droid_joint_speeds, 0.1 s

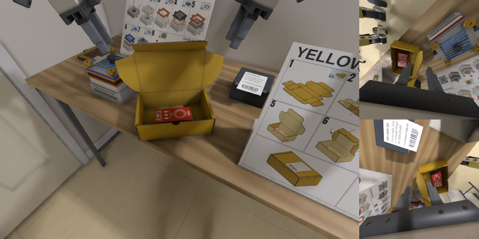R joints 110 29 -101 59 -60 88 -58, 568 -160 227, 3 31 -95, -100 3 -3, 39. L joints 111 33 -101 67 -61 86 -51, 551 163 228, 5 -31 -95, 100 9 2, 37. Torso joints 335. Base. Head -2 47. Camera 120 -3 408, 68 -3 -73, -4 -100 0

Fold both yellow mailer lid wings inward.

[-0.33, -0.67, 0.03, -1.18, 0.15, 0.41, -0.55, 0.64, -0.34, -0.57, 0.01, -1.08, 0.17, 0.40, -0.67, 0.66, -0.001, 0.000, 0.000, 0.00, 0.00, 0.00]
